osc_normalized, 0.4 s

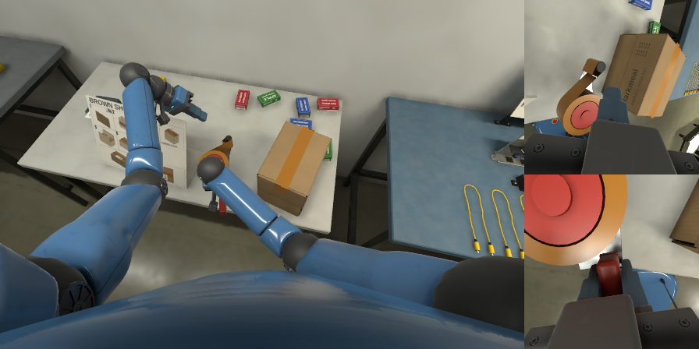R 469 141 919, 23 2 -97, 11 -99 1, 26. L 656 201 1085, 9 -63 -77, -19 -77 61, 0. Base. Head 0 61. Camera 96 1 1702, 48 0 -88, 0 -100 0

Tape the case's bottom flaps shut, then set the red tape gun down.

[0.000, 0.000, 0.000, 0.000, 0.000, 0.000, 1.00, 0.000, 0.000, 0.000, 0.000, 0.000, 0.000, 0.99, 0.358, 0.189, -0.147, 0.000, 0.000]
